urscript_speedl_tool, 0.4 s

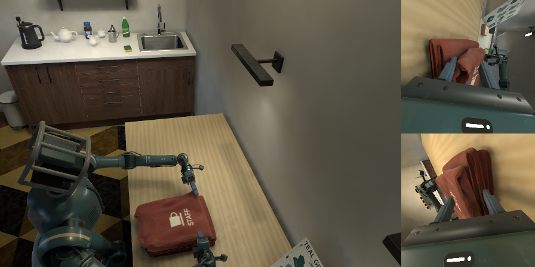R 59 1232 735, -13 53 84, 9 85 -52, 67. L 39 1216 1000, 39 40 -83, -5 -89 -45, 52. Base. Camera 1318, 3 62 78, 100 -5 0

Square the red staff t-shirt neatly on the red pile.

speedl(in_tool([-0.010, -0.019, 0.027, 0.00, 0.00, 0.00]), a=5) # right
rq_move(117) # right
speedl(in_tool([0.000, 0.000, 0.000, 0.00, 0.00, 0.00]), a=5) # left
rq_move(135) # left
set_base([0.000, 0.000, 0.000])
